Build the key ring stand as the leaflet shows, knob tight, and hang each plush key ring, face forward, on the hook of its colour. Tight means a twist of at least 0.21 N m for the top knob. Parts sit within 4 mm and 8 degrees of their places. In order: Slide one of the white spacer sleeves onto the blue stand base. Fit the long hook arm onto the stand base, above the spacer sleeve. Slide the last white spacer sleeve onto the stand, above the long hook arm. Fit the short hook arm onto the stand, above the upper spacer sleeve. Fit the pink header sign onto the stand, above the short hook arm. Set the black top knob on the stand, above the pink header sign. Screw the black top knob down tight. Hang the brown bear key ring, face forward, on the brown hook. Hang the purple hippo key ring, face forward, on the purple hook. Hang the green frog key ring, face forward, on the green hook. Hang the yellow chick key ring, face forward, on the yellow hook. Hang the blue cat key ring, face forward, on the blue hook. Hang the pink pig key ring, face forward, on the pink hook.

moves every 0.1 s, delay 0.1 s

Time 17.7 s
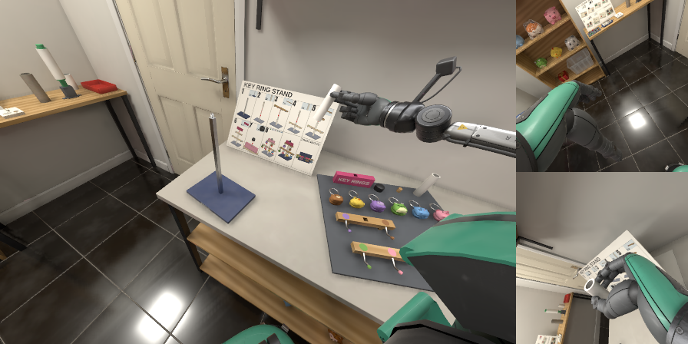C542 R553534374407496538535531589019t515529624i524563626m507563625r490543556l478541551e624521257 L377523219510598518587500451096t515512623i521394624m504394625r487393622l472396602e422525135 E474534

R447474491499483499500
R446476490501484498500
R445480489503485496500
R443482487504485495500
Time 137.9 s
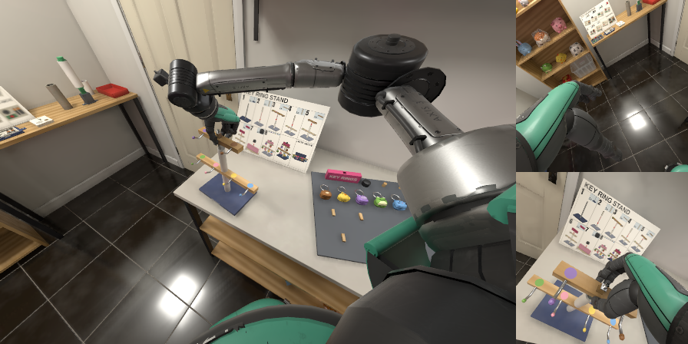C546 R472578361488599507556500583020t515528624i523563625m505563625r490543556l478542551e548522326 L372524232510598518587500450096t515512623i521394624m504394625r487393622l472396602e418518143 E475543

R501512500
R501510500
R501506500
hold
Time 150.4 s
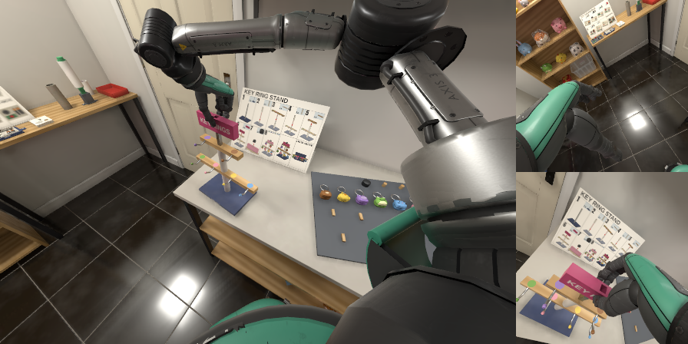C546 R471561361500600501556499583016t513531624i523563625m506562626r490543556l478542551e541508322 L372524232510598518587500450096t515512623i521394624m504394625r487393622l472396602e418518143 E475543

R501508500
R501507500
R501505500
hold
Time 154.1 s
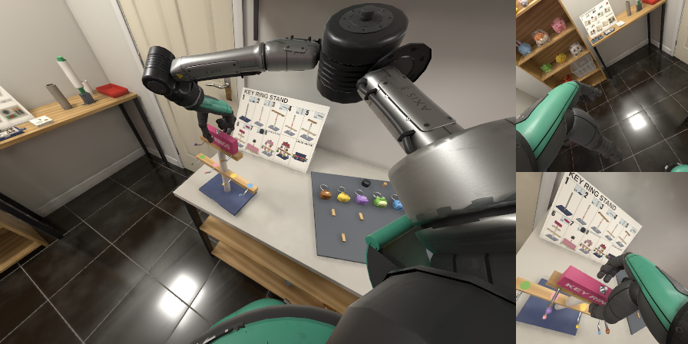C546 R471570361503600501568497574047t515516624i523577625m506577625r490540565l479540558e535510321 L372524232510598518587500450096t515512623i521394624m504394625r487393622l472396602e418518143 E475543

R516478500492499509500
R527486501487498514500
R536493501483497518500
R540496501481497520500l501499501
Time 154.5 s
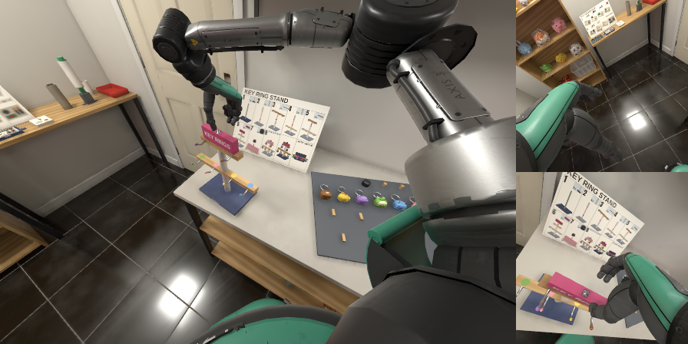C546 R479562361488598486565518574046t515516624i523577625m506577625r490540566l478540559e554509323 L372524232510598518587500450096t515512623i521394624m504394625r487393622l472396602e418518143 E475543

R540496501481497521500
R538497500481498520500
R536499500480498520500
R535501499480500520500
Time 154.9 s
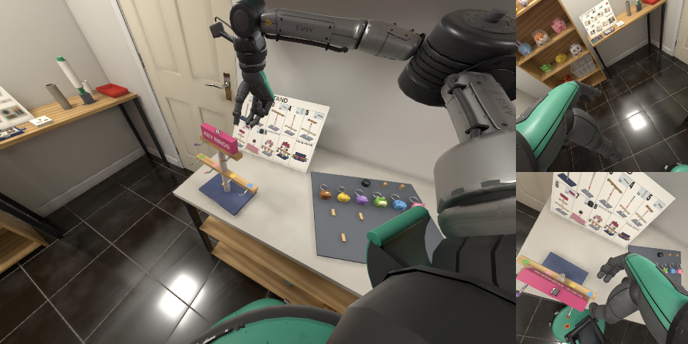C546 R495560360461582459551556565046t515516624i523577625m506577625r490540566l479539560e577517320 L372524232510598518586500450096t515512623i521394624m504394625r487393622l472396602e418518143 E475543

R535502499480502520500
R534504498480504519500
R532506497480505518500
R529507496480506517500
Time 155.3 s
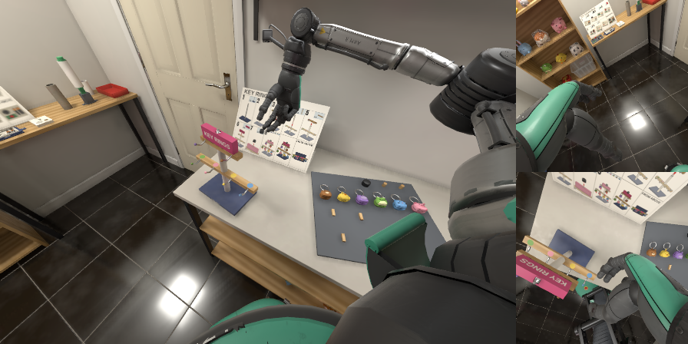C546 R509560359439552440531585542046t515516624i523577625m506577625r490540566l479539560e591526314 L372524232510598518587500450096t515512623i521394624m504394625r487393622l472396602e418518143 E475543

R528508496480508517500
R527509495480509517500
R526510494479509516500
R524511493479510515500
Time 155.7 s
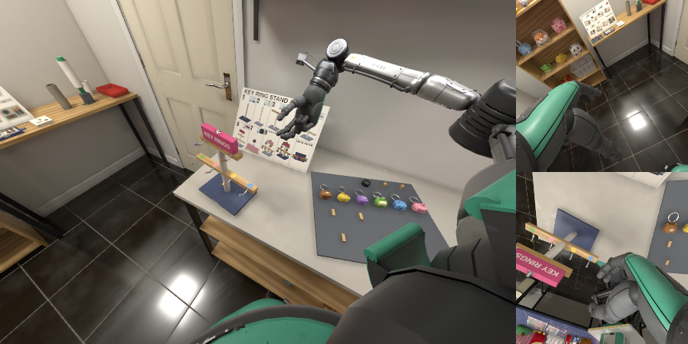C546 R520563357423515439511599511046t515516624i523577625m506577625r490540566l479539560e599532309 L372524232510598518587500450096t515512623i521394624m504394625r487393622l472396602e418518143 E475543

R523512493479511514500
R522512492479512514500
R521511491479512514500
R521511492480512514500
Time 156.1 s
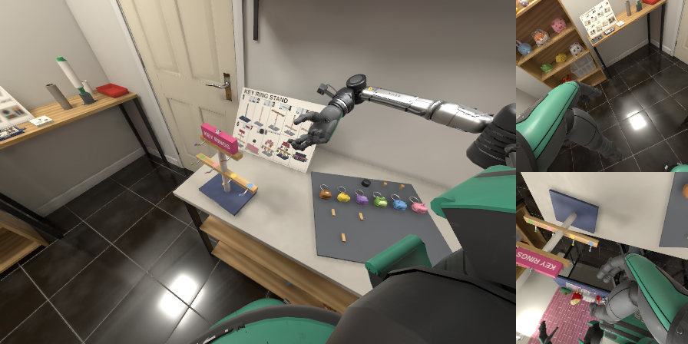C546 R530566355414480454488597479046t515516624i523577625m506577625r490540566l479539560e606536302 L372524232510598518587500450096t515512623i521394624m504394625r487393622l472396602e418518143 E475543

R521512492480512513500
R521511492479513513500
R520511491479513513500
R520510492480513513500
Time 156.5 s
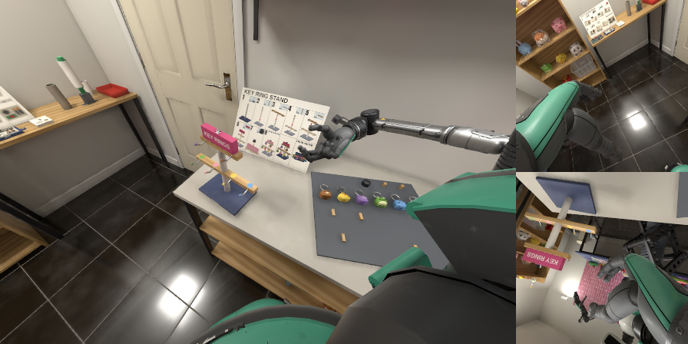C546 R539570352414452482464582455046t515516624i523577625m506577625r490540566l479539560e611538295 L372524232510598518587500450096t515512623i521394624m504394625r487393622l472396602e418518143 E475543

R520510492479513513500
R520510492479513512500
R519509492479514512500
R519509492479514511500
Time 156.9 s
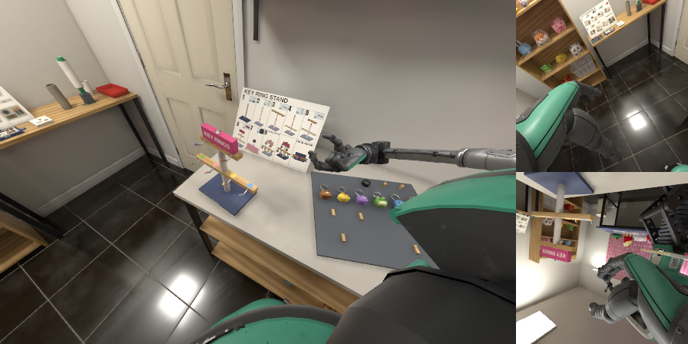C546 R547574350423438511443560444046t515516624i523577625m506577625r490540566l479539560e614538291 L372524232510598518587500450096t515512623i521394624m504394625r487393622l472396602e418518143 E475543

R518508493481513510500
R511505496488509506500
hold
R500500500500500501500
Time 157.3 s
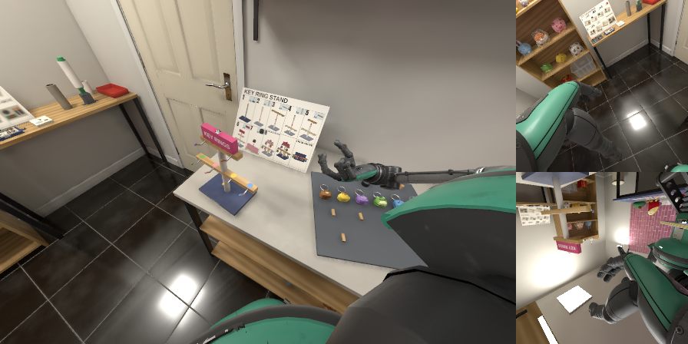C546 R555577349436435542426536443046t515516624i523577625m506577625r490540566l479539560e617536286 L372524232510598518587500450096t515512623i521394624m504394625r487393622l472396602e418518143 E475543

hold
hold
R507502497491506504500
R515505494482512508500
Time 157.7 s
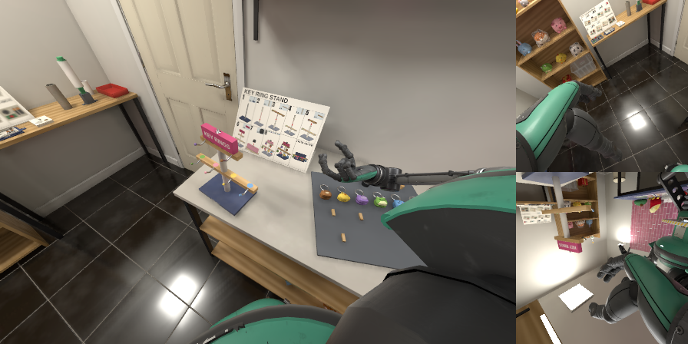C546 R555577349437435542426535443046t515516624i523577625m506577625r490540566l479539560e617536286 L372524232510598518587500450096t515512623i521394624m504394625r487393622l472396602e418518143 E475543

R519507493479515510500
R519507494479515511500e507493484
R519508494479515511500e506494484
R519507495479514511500e506492482
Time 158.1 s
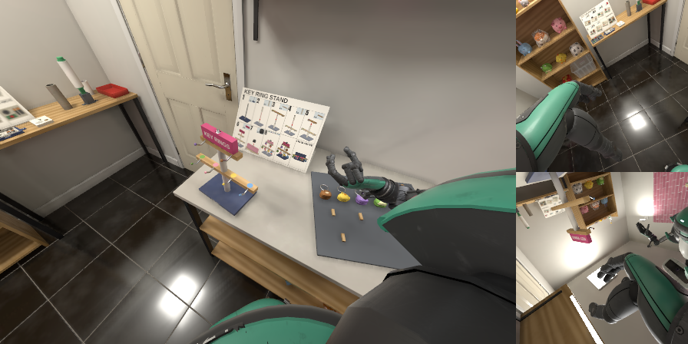C546 R564580348460446574411505455046t515516624i523577625m506577625r490540566l479539560e620532278 L372524232510598518587500450096t515512623i521394624m504394625r487393622l472396602e418518143 E475543

R519506496479514510500e505489482
R519506497479514510500
R519506497479514511500
R519505497480515511500
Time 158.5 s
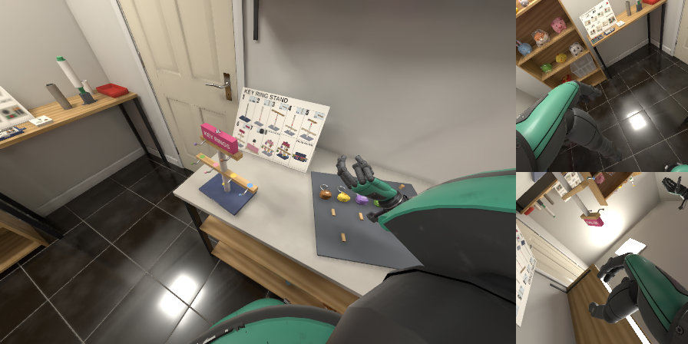C546 R573584347485469594405480478046t515516624i523577625m506577625r490540566l479539560e622527270 L372524232510598518587500450096t515512623i521394624m504394625r487393622l472396602e418518143 E475543

R519505498480515511500
R519506499479514511500
R520506500479514511500
R521505501479514512500
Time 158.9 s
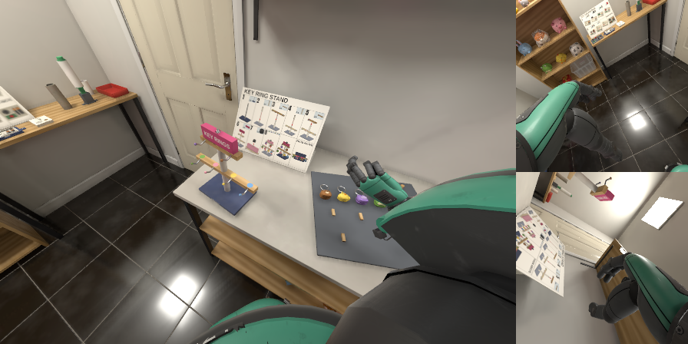C546 R583588347509500600408462508046t515516624i523577625m506577625r490540566l479539560e623520262 L372524232510598518587500450096t515512623i521394624m504394625r487393622l472396602e418518143 E475543

R521506502480514512500
R522507502480514512500e498487480
R523508503480514513500
R523509504480513513500
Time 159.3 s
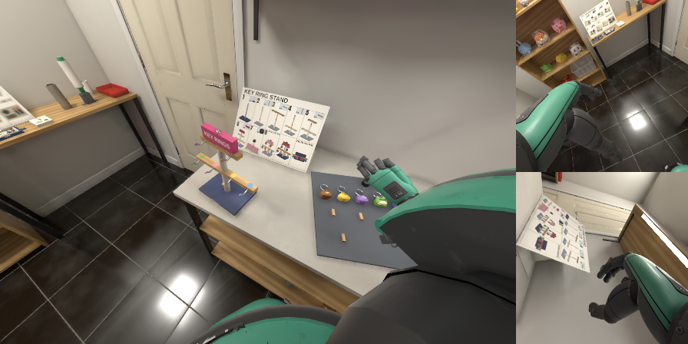C546 R592592347525529592419454536046t515516624i523577625m506577625r490540566l479539560e622516255 L372524232510598518587500450096t515512623i521394624m504394625r487393622l472396602e418518143 E475543

R524512504480513514500
R526513505480513515500
R527514506481513515500
R528516507482513516500
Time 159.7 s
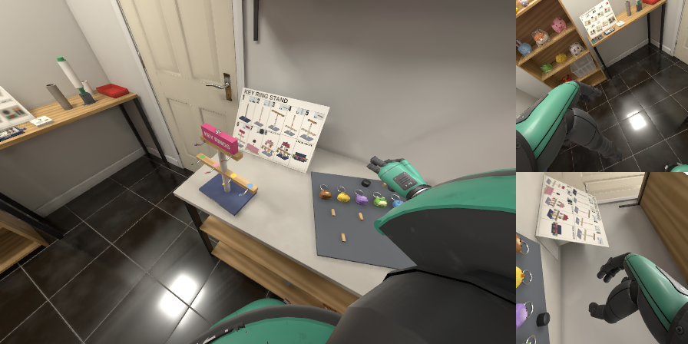C546 R604599349532564570442455568046t515516624i523577625m506577625r490540566l479539560e621510251 L372524232510598518587500450096t515512623i521394624m504394625r487393622l472396602e418518143 E475543

R528519508482513517500e501502504
R529521509482512517500e502507507
R529522512483512517500e503510513
R527524517482512517500e504516519
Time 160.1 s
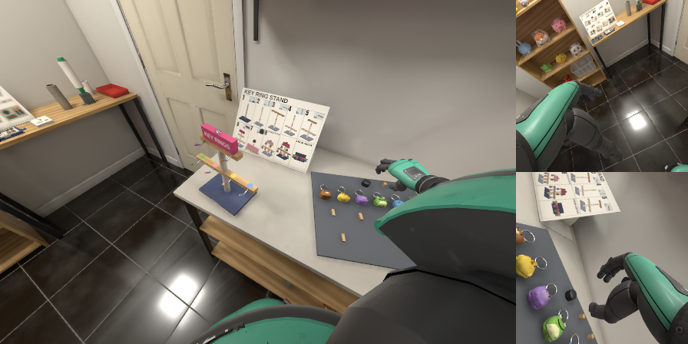C546 R616609352523587544467465588046t515516624i523577625m506577625r490540566l479539560e621513255 L372524232510598518587500450096t515512623i521394624m504394625r487393622l472396602e418518143 E475543

R523525527481511516500
R518525535480510514500
R508521541482506510500
R500518541486503507500
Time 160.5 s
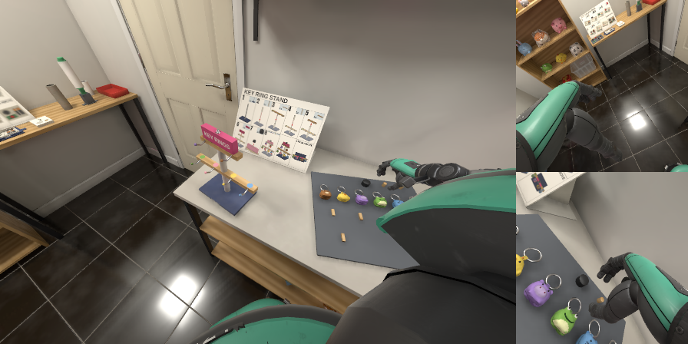C545 R624620363506599514487487598046t515516624i523577625m506577625r490540566l479539560e621522272 L372524232510598518587500450096t515512623i521394624m504394625r487393622l472396602e418518143 E475543

R497513532490501504500
R497507521494501501500
R498503510497500500500
hold
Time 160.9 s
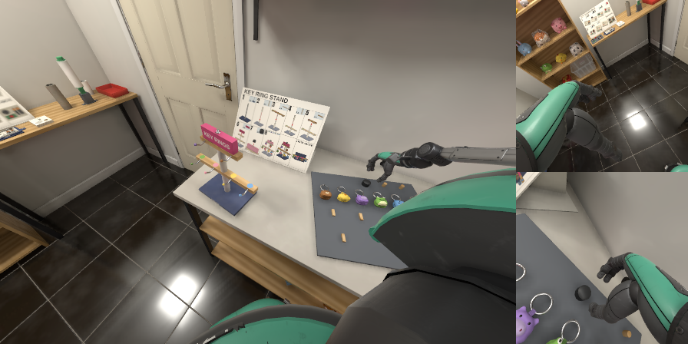C546 R623625374500600501490499599046t515516624i523577625m506577625r490540566l479539560e619528281 L372524232510598517587500450096t515512623i521394624m504394625r487393622l472396602e418518142 E475543

hold
hold
hold
hold
R501499501
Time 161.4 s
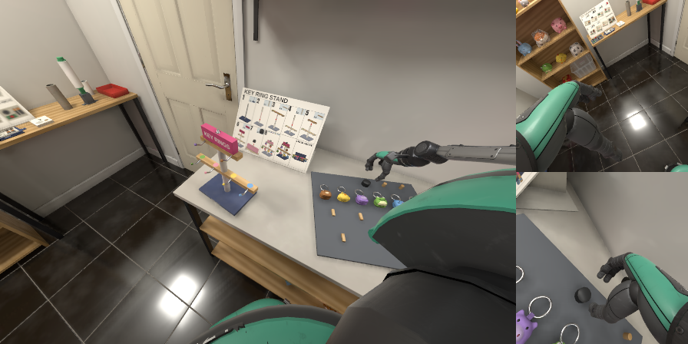C546 R622625375500600500490500599046t515516624i523577625m506577625r490540566l479539560e618529282 L372524232510598518587500450096t515512623i521394624m504394625r487393622l472396602e418518143 E475543

hold
R500499501
hold
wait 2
R498509498501500500500
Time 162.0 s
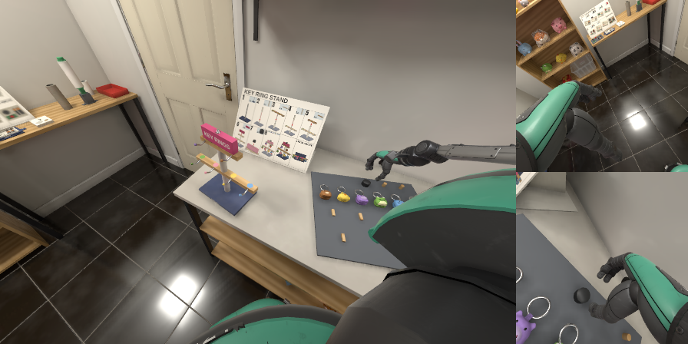C546 R623625375500600500489500599046t515516624i523577625m506577625r490540566l479539560e618529283 L372524232510598518587500450096t515512623i521394624m504394625r487393622l472396602e418518143 E475543

R496518497
R496523497501499500500
R497524498
R498521499
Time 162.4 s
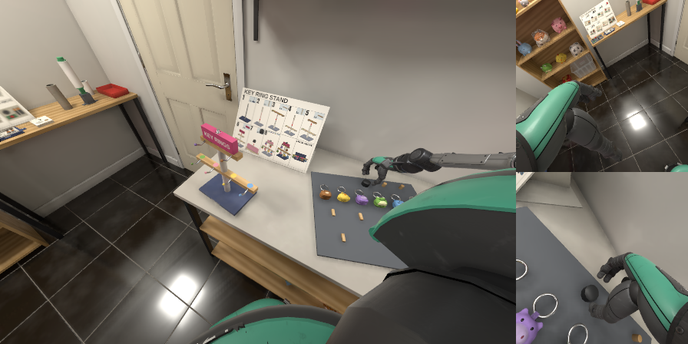C546 R621633374500600501489499599046t515516624i523577625m506577625r490540566l479539560e618532284 L372524232510598518587500450096t515512623i521394624m504394625r487393622l472396602e418518143 E475543

R500515500
R501508500
hold
hold
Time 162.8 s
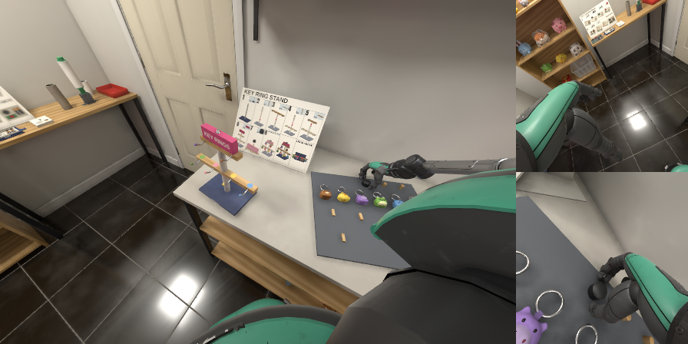C546 R621638374500600501489499599046t515516624i523577625m506577625r490540566l479539560e616536287 L372524232510598518587500450096t515512623i521394624m504394625r487393622l472396602e418518143 E475543

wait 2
Rt500502500i500498500m500497500
Rt500505500i500496500m500495500
hold
Rt500504500i500496500m500495500
Rt500503500i500496500m500495500
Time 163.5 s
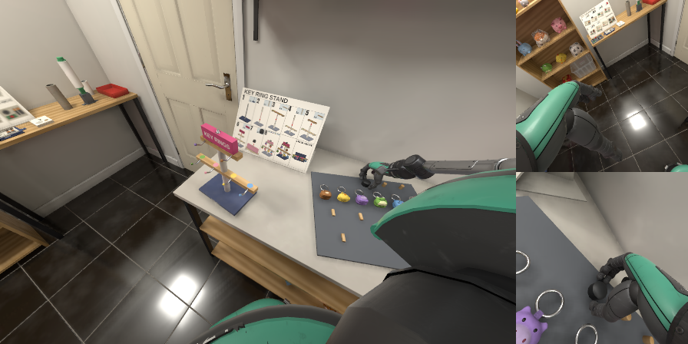C546 R621638374500600501489499599038t515521624i523573625m506573625r490540566l479539560e616536287 L372524232510598518587500450096t515512623i521394624m504394625r487393622l472396602e418518143 E475543

Rt500503500m500495500
Rt500503500i500496500m500495500
Rt500504500i500497500m500495500
Ri500496500m500495500
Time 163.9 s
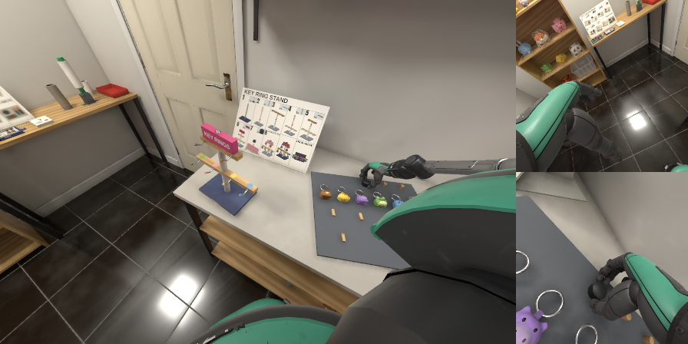C546 R621638374500600501489499599029t515524624i523569625m506567625r490540566l479539560e616536287 L372524232510598518587500450096t515512623i521394624m504394625r487393622l472396602e418518143 E475543

Rt500504500i500497500m500495500
Rt500499500i500496500m501500500
Rt500502499i500501500m500499499
Rt501508498i500499499m500497498r500500499l500500499
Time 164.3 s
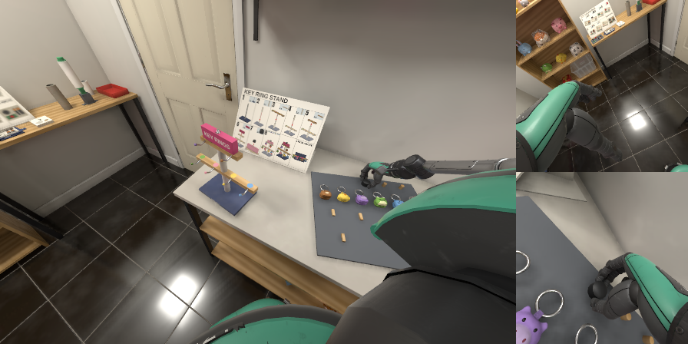C546 R621638374500600501489499599026t515524624i523566625m506564626r490540566l479539560e616536287 L372524232510598518587500450096t515512623i521394624m504394625r487393622l472396602e418518143 E475543

Rt501513497i500497499m499494498r500500497l500500497
R499498500t501513497i499495499l501500497
R499487500i499494499m500494498r500500497
R496477500500499500500m500493498r500500497l501501497
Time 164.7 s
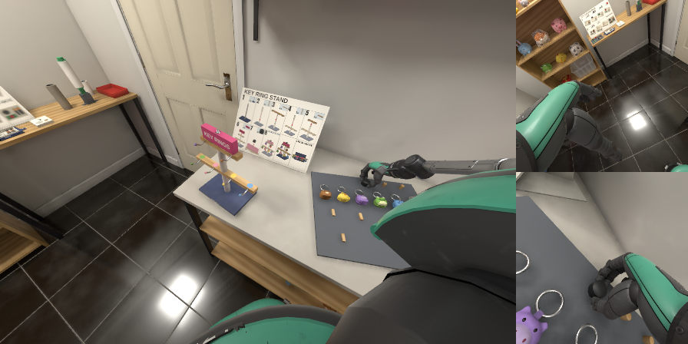C546 R621637374500600501489499599023t516527624i523567625m506564625r490540563l479539557e617534286 L372524232510598518587500450096t515512623i521394624m504394625r487393622l472396602e418518143 E475543

R483473503500494502500
R468474506499488504500t500511498r500500497
R455477509499483506500r499500497l500500498
R447480511499480507500
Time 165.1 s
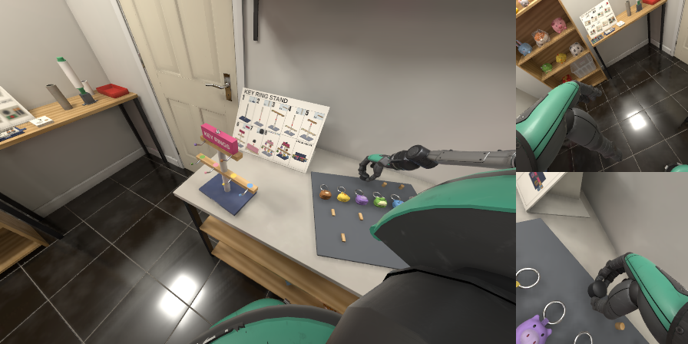C545 R611626376496600500477499597023t515527624i523566625m506563625r491540560l480540554e618531284 L372524232510598518587500450096t515512623i521394624m504394625r487393622l472396602e418518143 E475543

R443480512499479508500r500501497l500500498
R442480511498479508500
R443478510499479507500
R444476508500479506500r499501499l500501499
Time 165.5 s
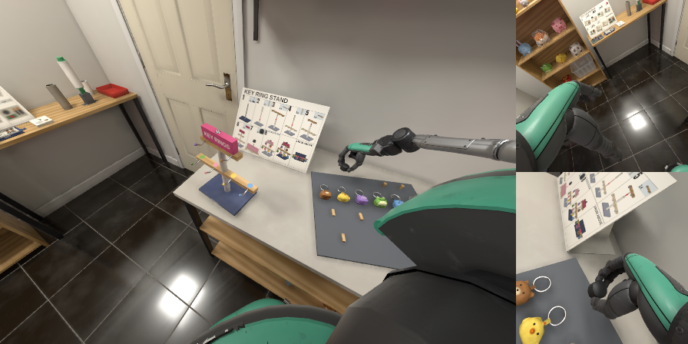C546 R589619380487599496451497587023t515527624i523566625m506563625r490541557l479540552e616534287 L372524232510598518587500450096t515512623i521394624m504394625r487393622l472396602e418518143 E475543

R445473504500479505500
R446470501500479504500
R448467499501480504500r500502499l500501499
R449465497502480503500
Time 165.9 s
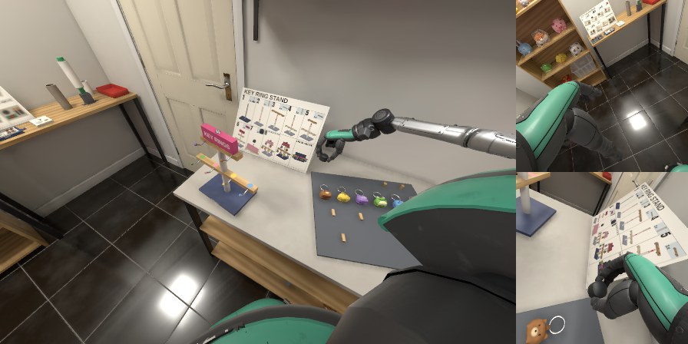C546 R562605381482598491424492565023t515527624i523566625m506563625r490541557l479541551e611538295 L372524232510598518587500450096t515512623i521394624m504394625r487393622l472396602e418518143 E475543

R451463494503480502500
R452461492503480501500
R454459490503481500500
R455458488504481500500e487496516
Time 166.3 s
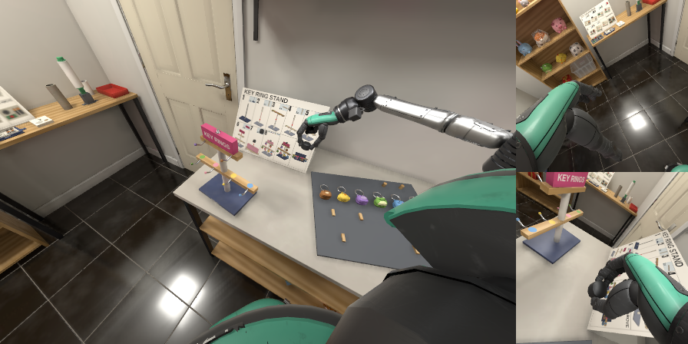C546 R541589378483598490409488539023t515527624i523566625m506563625r490543556l478542551e606539301 L372524232510598518587500450096t515512623i521394624m504394625r487393622l472396602e418518143 E475543

R455460487504481500500
R453462487504480499500
R450465487504479498500
R447468487504478498500
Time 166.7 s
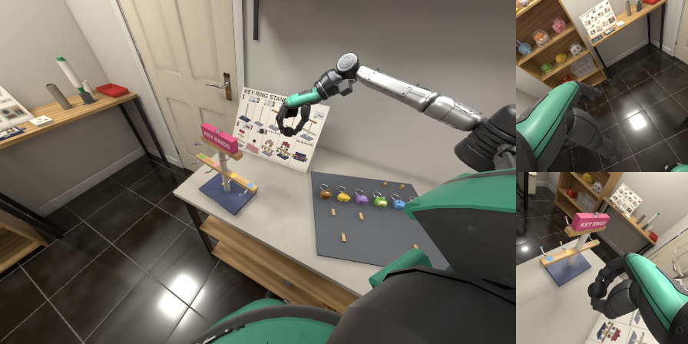C546 R524573373486599492402487514023t515527624i523566625m506563625r490543556l478542551e600537308 L372524232510598518587500450096t515512623i521394624m504394625r487393622l472396602e418518143 E475543

R445473487504477498500
R443478488504476498500e452492528
R441484488505474497500
R441488489505474497500
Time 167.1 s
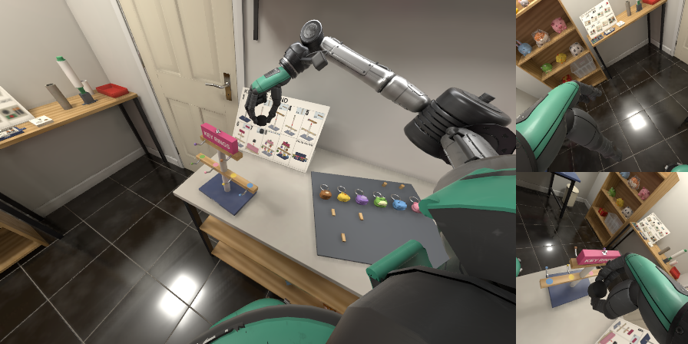C546 R501562367492599494403491478023t515527624i523566625m506563625r490543556l478542551e583536320 L372524232510598517587500450096t515512623i521394624m504394625r487393622l472396602e418518143 E475543

R446494490504477497500
R453497492503480497500
R466500494503485497500
R478500496502490498500
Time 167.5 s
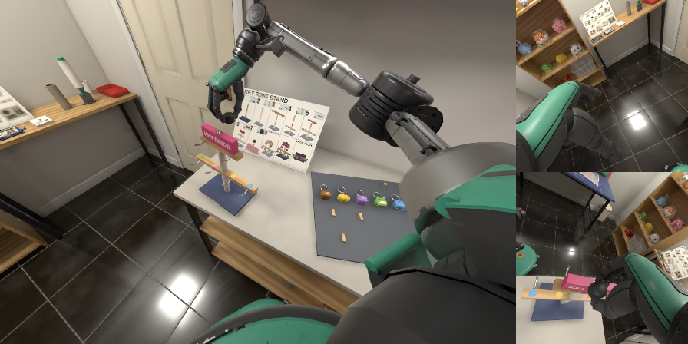C546 R478559363498600498416497445023t515527624i523566625m506563625r490543556l478542551e557533327 L372524232510598517587500450096t515512623i521394624m504394625r487393622l472396602e418518143 E475543

R490499498
R497500499
hold
hold
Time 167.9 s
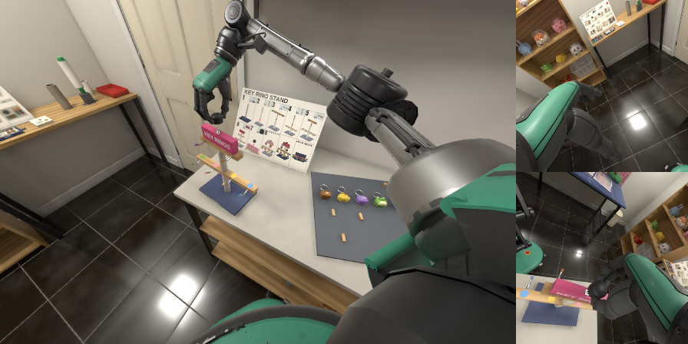C546 R472559362500600500422500438023t515527624i523566625m506563625r490543556l478542551e548531327 L372524232510598518587500450096t515512623i521394624m504394625r487393622l472396602e418518143 E475543

R500505500500500501500
R499511499499500501500e504503500
R499512499499500501500
R499510500499500501500
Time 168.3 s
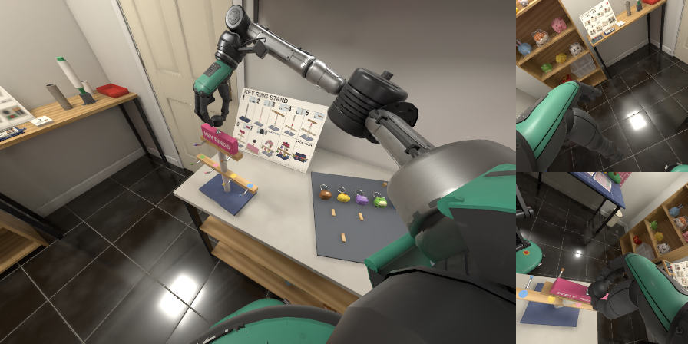C546 R471562362499600499421499438023t515527624i523566625m506563625r490543556l478542551e550532327 L372524232510598518587500450096t515512623i521394624m504394625r487393622l472396602e418518143 E475543

R500509500
R500507500
R500505500
R500505500
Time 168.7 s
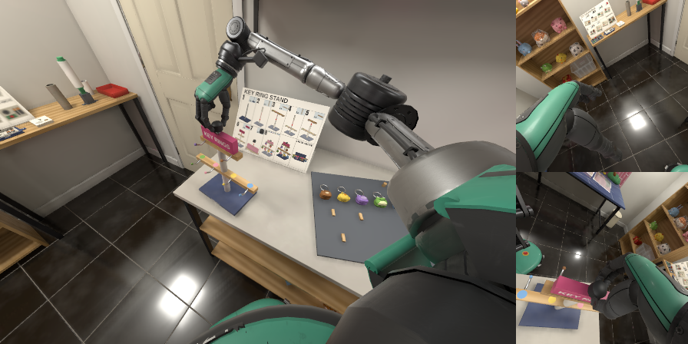C546 R471565362498600498421498438023t515527624i523566625m506563625r490543556l478542551e550534327 L372524232510598518587500450096t515512623i521394624m504394625r487393622l472396602e418518143 E475543

hold
hold
R500503500
hold
R500502500500502500500
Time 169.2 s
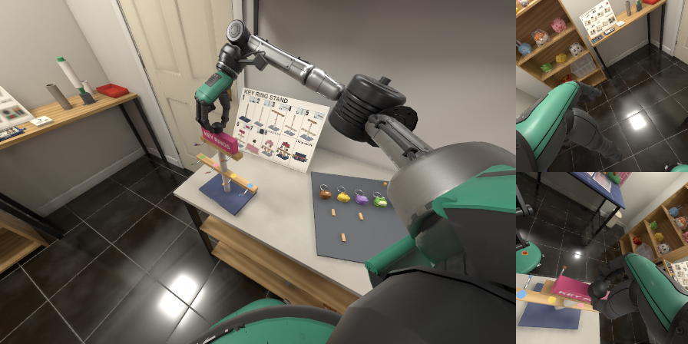C546 R471566362498600498421498438023t515527624i523566625m506563625r490543556l478542551e550534327 L372524232510598518587500450096t515512623i521394624m504394625r487393622l472396602e418518143 E475543

R500502500500514500500
R500503500500528500500
R501503500500541500500e542501496
R501503500499549500500
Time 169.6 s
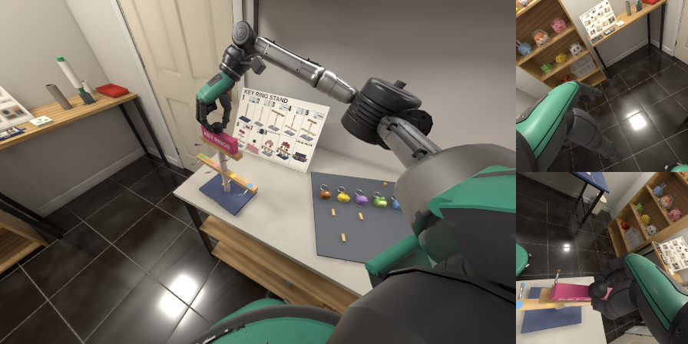C546 R471566362498600500404498471022t514527624i523566625m506562625r490543556l478542551e561535326 L372524232510598518587500450096t515512623i521394624m504394625r487393622l472396602e418518143 E475543

R500503500499551501500
R499503499500551501500
R499503499500551500500e516485495
R499503499500550500500
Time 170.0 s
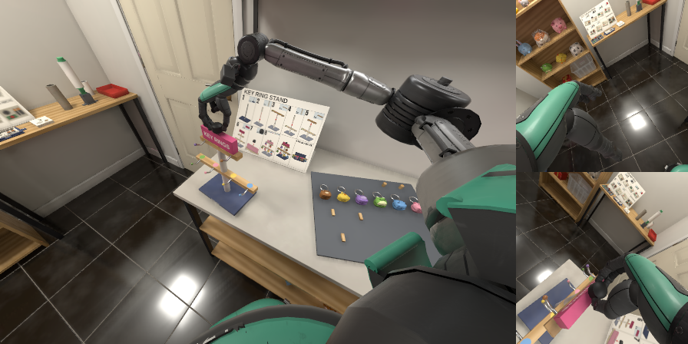C546 R471566362498600501411498545022t513526624i523565625m506562625r490543556l478542551e573531324 L372524232510598518587500450096t515512623i521394624m504394625r487393622l472396602e417518143 E475543

R498503499500551500500
R498503499500553500500
R498503500500553500500t504512497m500495498
R497503500500553500500e460492507
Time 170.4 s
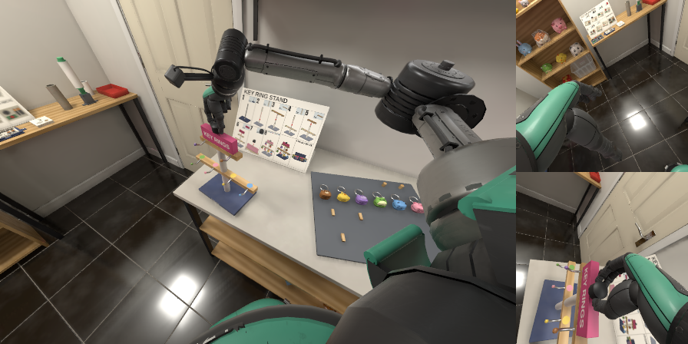C545 R471566362498600502458498591022t512526624i523565625m506563625r490543556l478542551e569528325 L372524232510598518587500450096t515512623i521394624m504394625r487393622l472396602e417518143 E475543

R497503500500553500500
R497502501500553500500e448495503
R497503501500553499500t506513497i500497499e446485498
R497503501500554499500e446473491 Le500500500
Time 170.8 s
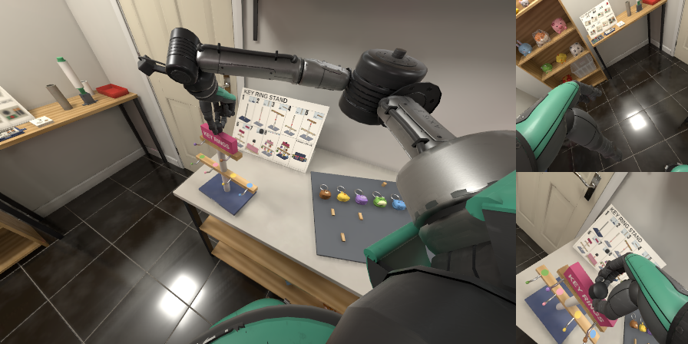C546 R471566362499600502534499594023t512526624i523564625m506562625r490543556l478542551e551525327 L372524232510598518587500450096t515512623i521394624m504394625r487393622l472396602e417518143 E475543

R497503501500554499500e447471486 Le500499500
R497502502500553499500e446478482
R498502503500551499500t507512497i499496499e448487480
R498503503500549499500e449492475
